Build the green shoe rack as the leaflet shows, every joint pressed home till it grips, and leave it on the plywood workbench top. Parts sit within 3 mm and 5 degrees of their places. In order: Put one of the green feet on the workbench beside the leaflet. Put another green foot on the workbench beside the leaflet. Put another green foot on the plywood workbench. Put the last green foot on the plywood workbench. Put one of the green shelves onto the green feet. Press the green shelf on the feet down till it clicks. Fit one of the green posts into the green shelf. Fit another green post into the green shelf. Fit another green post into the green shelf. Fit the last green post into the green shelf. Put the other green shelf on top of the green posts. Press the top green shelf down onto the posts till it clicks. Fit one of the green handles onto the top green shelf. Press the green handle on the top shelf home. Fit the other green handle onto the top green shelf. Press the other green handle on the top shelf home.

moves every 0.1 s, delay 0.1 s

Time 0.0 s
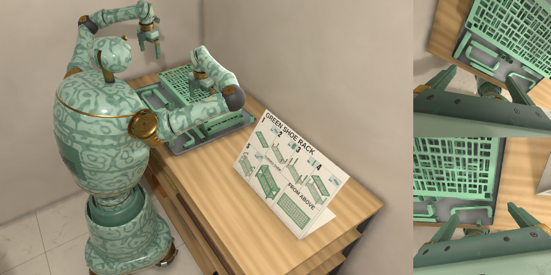C543 R492712540500600500574500433110e520661474 L427692610500600500574500433110e356655614

hold
R499500500
R497500500500501502500
R494501501501502504500 L499499499
R490502502502503506500
R485503503502504509500e502506500
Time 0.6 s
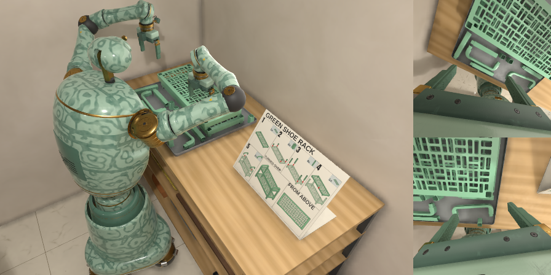C543 R490712541497600501573502432110e520662474 L427692611500600500574500433110e356655614

R480503505502505513500e502506498
R476503506502507516500e503509500
R473501507502509519500e504514500 L500500500
R470498508502511522500e505517498
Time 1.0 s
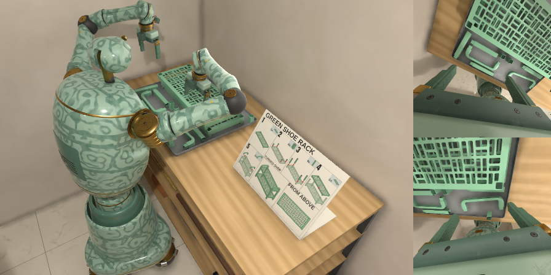C543 R482714543480598504566517427110e521665474 L427692610500600500574500433110e356655614

R467494510502514525500e505518497
R465489511500516528500e505520497
R465483514498518532500e505521496
R468477516496521535500e504520495
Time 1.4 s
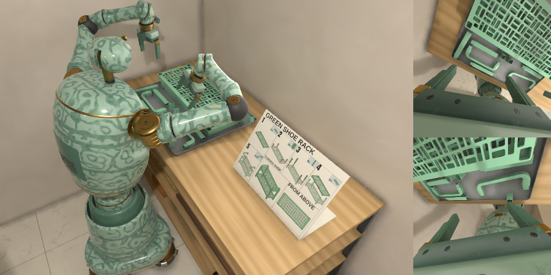C543 R469711547449585513541537417110e523672473 L427692611500600500574500433110e356655614

R473471518494523538500e504523493
R480464521491525540500e504525492
R490460524487527543500e503525491
R501457528484528546500e502524490
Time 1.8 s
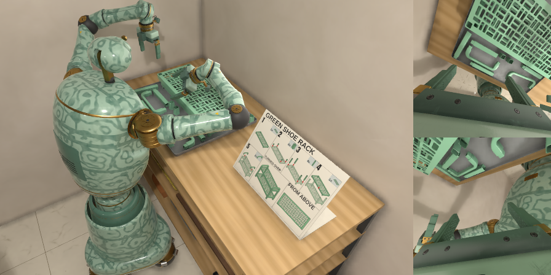C543 R457700555419551529490537408110e525681471 L427692610500600500574500433110e356655614

R512456530481528548500e501522491
R524458532478527549500e501520491
R535463533476527551500e500517491
R542470533474526552500e500513492
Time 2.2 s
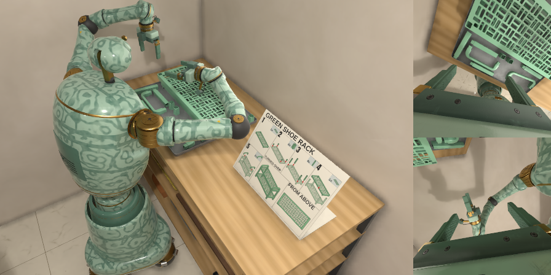C543 R462682568418505556444487419110e526690467 L427692610500600500574500433110e356655614

R546478531472524552500
R548487529471522552500
R547498526470522552500
R543509522469521551500
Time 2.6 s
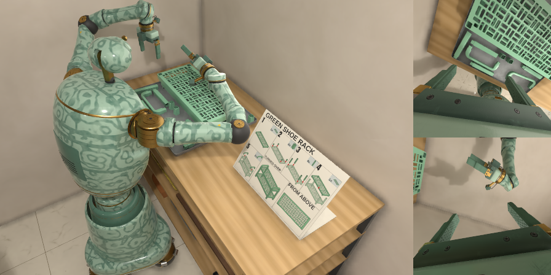C543 R481672581450482585459419458110e526693465 L427692611500600500574500433110e356655614

R539519516469520550500
R533528509469521549500e500496502
R526537501469521546500
R518543492468521543500
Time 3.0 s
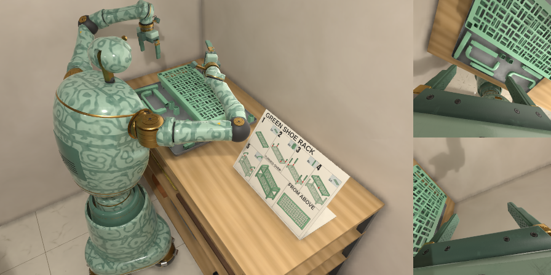C543 R498679589486501599525403505110e526690465 L427692611500600500574500433110e356655614

R512545484468521540500
R505545477468522536500e500491502
R499544470469521532500e500494502
R494541465469520528500e500492503
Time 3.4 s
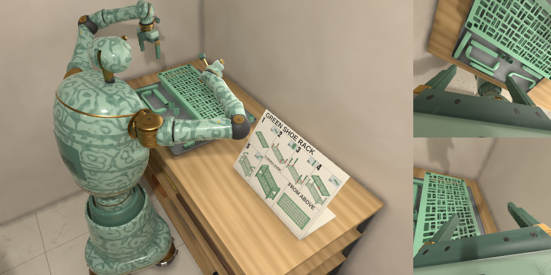C543 R504698583503543590579444525110e526687466 L427692611500600500574500433110e356655614

R492536460470520523500e500492502
R489529458471519519500e499490504
R489523457472517515500e499490504
R489518457473514512500e499491504
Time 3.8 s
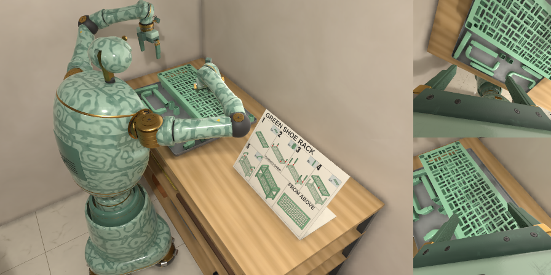C543 R500714567503578563598486513110e526684466 L427692611500600500574500433110e356655614

R490514458476513509500e499493503
R491509461478511506500e499494504
R493505464480509504500e499494504
R494502468482508502500e500494502
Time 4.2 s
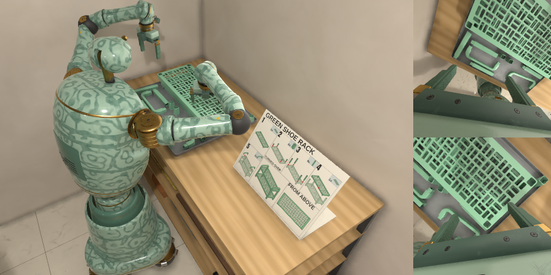C543 R496721549500595532600502495110e525682466 L427692611500600500574500433110e356655614

R496501472485507501500e499494503
R497499476487505501500e499496503
R497498480489504500500e500498502
R498498485492503500500e499497503
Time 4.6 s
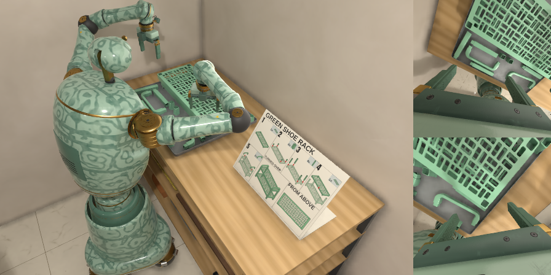C543 R494721537499599510599502484110e525680467 L427692611500600500574500433110e356655614

R499498489494502500500e500498500
R499499492496501500500
R499499496
R500499499499500499500
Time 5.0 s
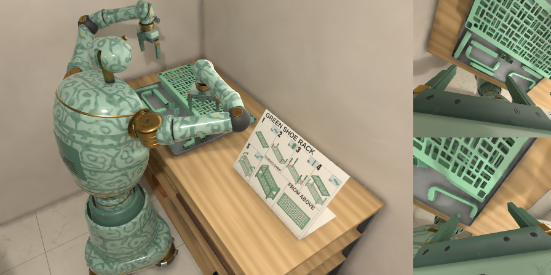C543 R494721532499600501598501480110e525679467 L427692611500600500574500433110e356655614

hold
hold
R499500499
R501500500 L500500499500501500460
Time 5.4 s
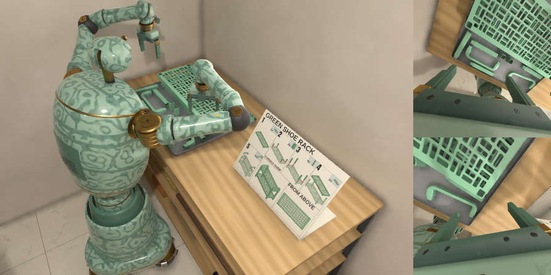C543 R494721532500600500598500480110e525679467 L427692611500600500574500433110e356655614

R508500504500498500500 L501502498500505500460
R518499509500495500500 L503505496500512500460
R530499515500491500500 L507509493500520500466
R541500520500488500460 L509512491500527500500
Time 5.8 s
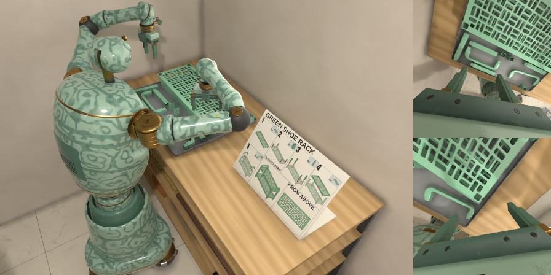C543 R499721534500600500599500485110e525679468 L428694609500600500565500424050e357656615

R548500524500486500460 L510514490500531500500
R550500526501486500460 L510515489500533500500
R551500526501486499460e498514522 L510515489501533500500
R552499526501485499500e496514528 L511514488500533500500
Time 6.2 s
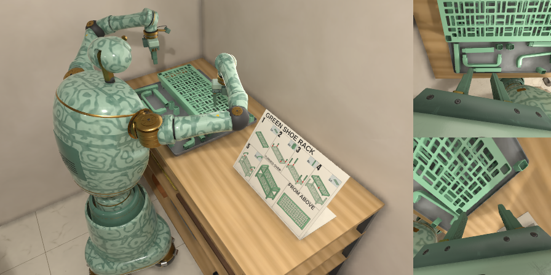C543 R520721545499600500600501505055e525683473 L433700605499600500524500403039e362662617

R552499526501485499500 L511515488500533500500
R552500526501485499500 L510515489500533500500
R549503525501485498500 L510515489500533500500e516524503
R542510522501485498500 L510515489500533500500e515519501
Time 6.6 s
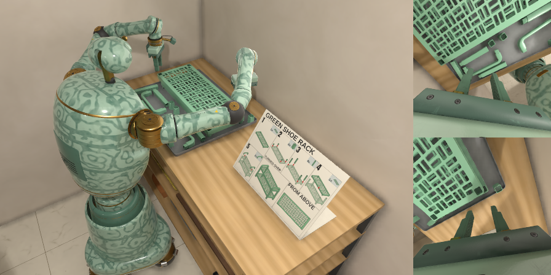C543 R542721556498600500596502527040e522688488 L437707600499600500475500403039e369670619

R530523515501486498500 L511515489500533500500e513515500
R518535509501486498500 L511514488500533500500e514515499
R509544504501486498500 L511515488500533500500e514515499
R503544502501487499500 L510515489500533500500e514515498
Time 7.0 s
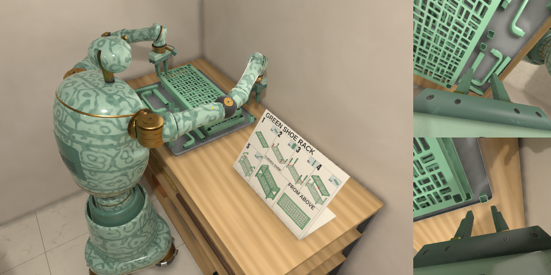C543 R553732561499600500588501547040e515692502 L442713595499600500432500427039e376678619

R501534500500491499500 L510515489500533500500e512514498
R500520500500495499500 L510514489500534500500e513515497
R499509500 L510515488500534500500e514517496
L511515489500533499500e513515496
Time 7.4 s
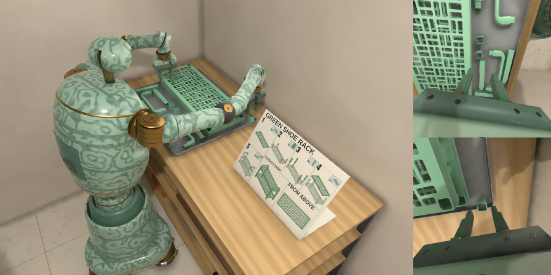C543 R554746562499600500582501557040e515699501 L447720591499600500405499469039e382684618

L511515489500533499500
L510515489500533500500e513515495
L510515489501533500500e513515494
L510515488501533500500e513517493
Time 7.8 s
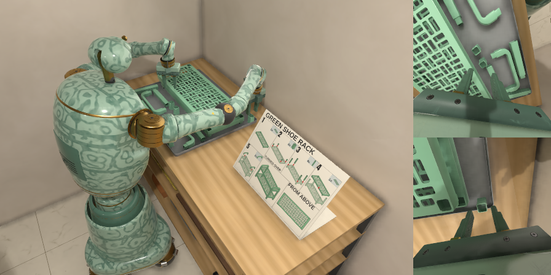C543 R554746562499600500582501557040e515700501 L452727586500600500402500518039e387691616

L510515488500533500500e512516493
L510515490500532500500
L508518491500527500500
L506522493500520500500e505518494
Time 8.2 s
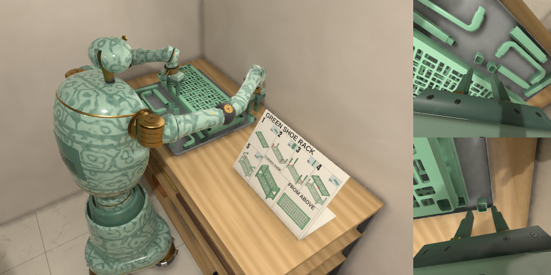C543 R554746562500600500582500557040e515700501 L456734581500600500421500562039e393698613

L504525496500512500500e500518496
L501525498500505499500
L500520499
L500512500
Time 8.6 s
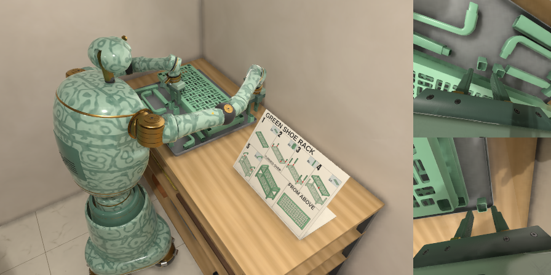C543 R554746562499600500582501557040e515700501 L457744580500600500432500573039e394707610

L499505499500500500500
hold
hold
L500499500
hold
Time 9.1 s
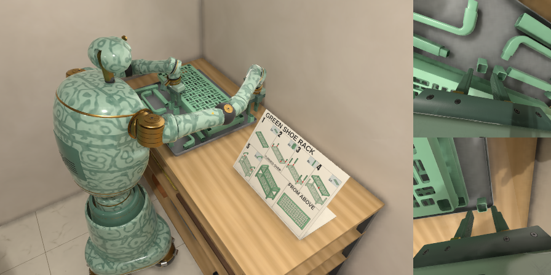C543 R554746562499600500582500557040e515700501 L457746580500600500432500573039e393710610

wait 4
R499499499 L499499499
R499498499
hold
hold
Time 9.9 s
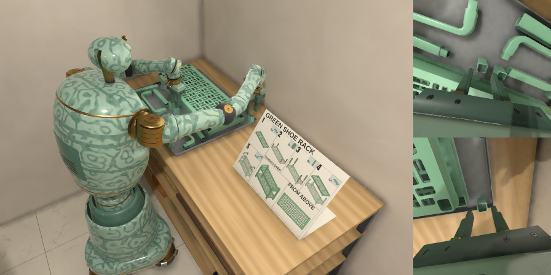C543 R554746562499600500582501557040e515700501 L457746580500600500432500573039e393710610

hold
R499502500500499500500 L499502498
R499505500 L498505497
R499508500500499499500 L497509496499499500500
R499511500 L497512496
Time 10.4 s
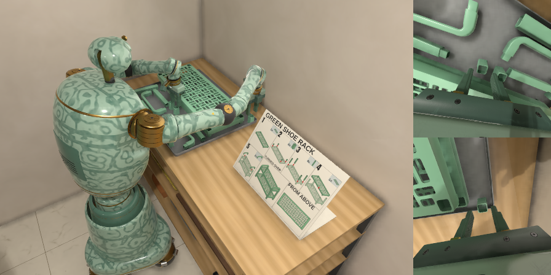C543 R553747562499600500582501558040e515701501 L457747579500600500432500573039e393710610

R500513499500499499500 L498514497
R500513499 L499514498500500501500
R500511500 L500514499
R499511500 L500513499
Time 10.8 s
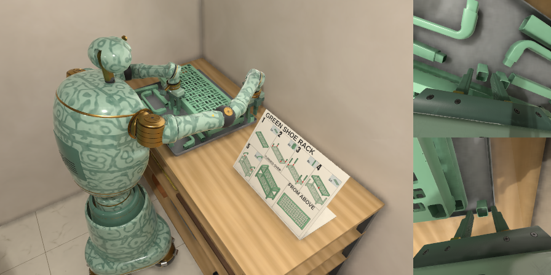C543 R554752562501600500581500559040e515703500 L456753578499600499431500573039e392715608

R499509500 L499510500
R500506499 L499507500
hold
L500501500
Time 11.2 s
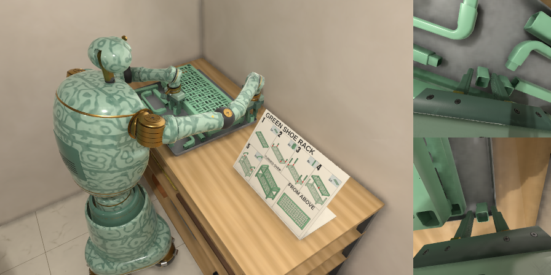C543 R553756562501600500581500559040e514705501 L456758578499600499431500573039e392719607

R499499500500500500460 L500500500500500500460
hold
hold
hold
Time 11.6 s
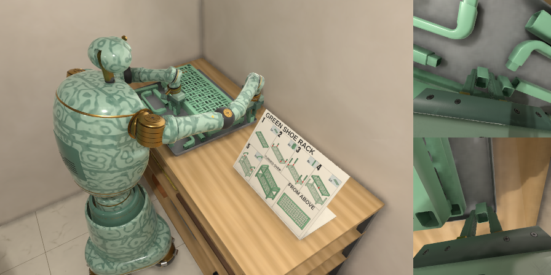C543 R553756562501600500581500559024e514705501 L456758578499600499431500573024e392719607

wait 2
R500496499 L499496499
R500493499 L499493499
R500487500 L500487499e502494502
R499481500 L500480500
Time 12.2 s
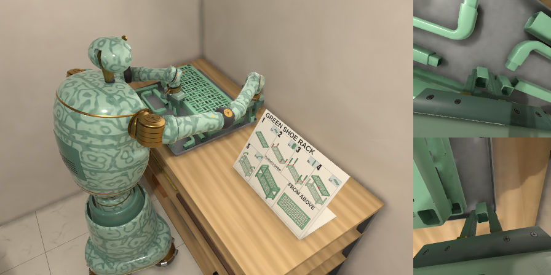C543 R554755562501600500581500559024e514705500 L456757578499600499431500573024e392718608

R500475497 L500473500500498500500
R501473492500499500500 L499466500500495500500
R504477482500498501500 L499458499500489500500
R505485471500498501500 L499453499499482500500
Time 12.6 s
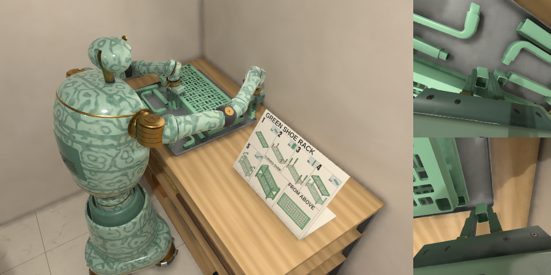C543 R554745560501600500581499559024e516701499 L456746578499600499429500570025e393709610

R501494461500497501500 L498454503499475500500
R494500456500496500500 L496459510500471500500e493459506
R482503456500496501500 L492471523500469501500e485471508
R469504460499496501500 L488484534500468501500
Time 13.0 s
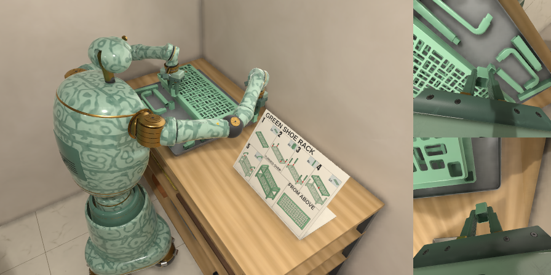C543 R554742546501600501578498563024e522703482 L456727580500600499409500542024e393690613

R459504465499496501500 L485494544500468500500
R454503469499496502500 L484497548500468500500
R451502474499496502500 L483499549500468500500
R449503478499495502500 L484499549500468500500
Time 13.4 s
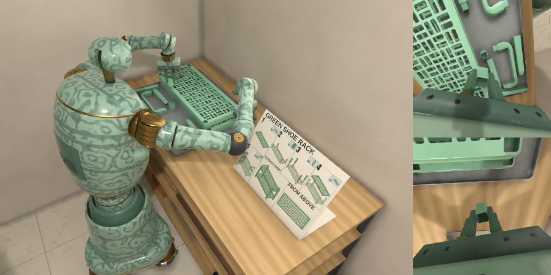C543 R539743531502600501574498567024e524705461 L450723598500600498400499495024e381684618

R447502481499495502500 L484500550501469501500
R446502482499496502500 L484499549501469501500
R449502483499496502500 L484499546501470500500
R455502485499497501500 L486499541501473500500
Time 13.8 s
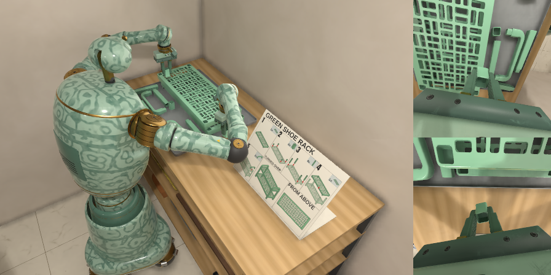C543 R517744522501600501569499572024e524703451 L443723619499600498413498450024e372681620

R466501489500498501500 L489499531501480500500
R478500493500498501500 L494499519500488500500
R489500496 L497500509500494500500
hold
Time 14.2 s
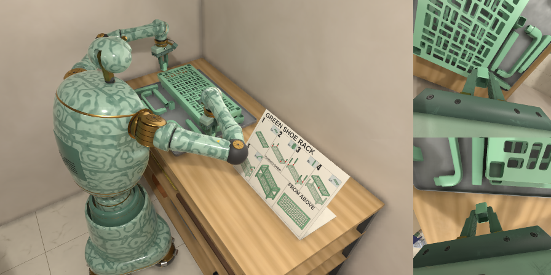C543 R502745517500600500567500575024e523702449 L439723633500600498433498426024e368681621

hold
hold
B500499500
B498495499
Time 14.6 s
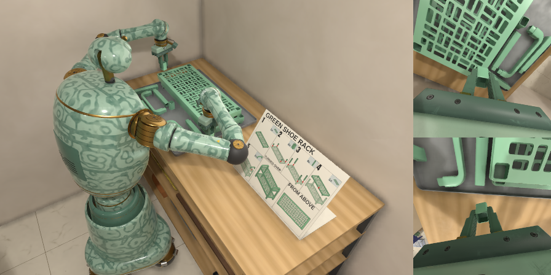C543 R502745517500600500566500575024e523702449 L439723634500600498434499425024e368681621

B496490497
L500498498 B494485495
B491480493
B489475492
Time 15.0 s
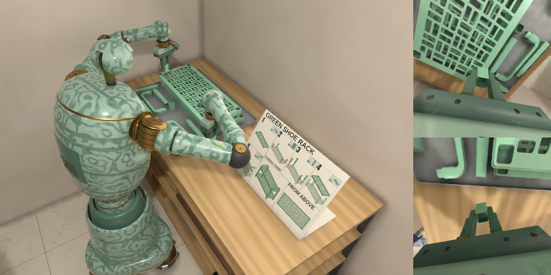C543 R504745511500600500567500574024e525702444 L443723629500600498433498426024e371681617

B488470490
B486466489
R500500499 B484462487
B482458486
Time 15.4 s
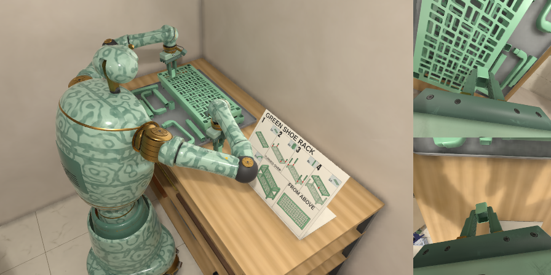C543 R511745494500600500569500572024e530702428 L453724614500600498431498428024e381681605

B480455486
B479452485
B479450483
B478448483
